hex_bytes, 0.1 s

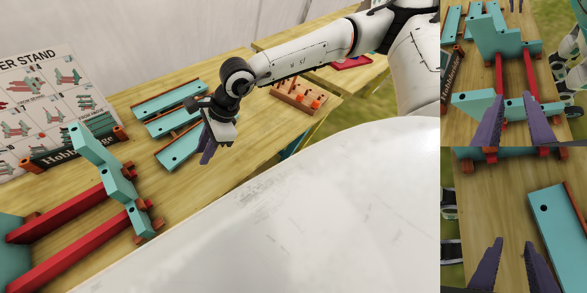R -56 420 262, -34 93 -11, -33 0 95, 34. L -543 223 -48, 54 73 42, 62 0 -79, 30. Base. Head -31 55. Camera 514, 0 82 57, 100 0 0

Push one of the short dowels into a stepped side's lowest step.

6FE8707A57D080A872BB3800800800800800800C33800800800800800
